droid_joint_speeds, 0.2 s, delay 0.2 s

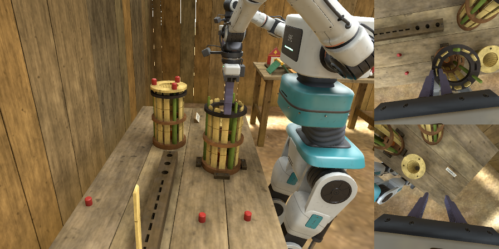R joints 117 90 -95 118 101 -110 -1, 321 -429 349, 0 0 -100, 51 -86 0, 54. L joints 132 17 -125 119 120 -57 81, 343 68 271, 0 0 -100, 1 -100 0, 16. Torso joints 390. Base. Camera 418 957 608, 7 -91 -41, -100 -8 2

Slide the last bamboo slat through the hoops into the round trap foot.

[0.00, -0.01, 0.00, 0.00, 0.00, 0.00, 0.01, 0.58, 0.13, 0.30, 0.11, -0.04, 0.14, -0.32, -0.49, 0.88, -0.001, 0.000, 0.000, 0.00]
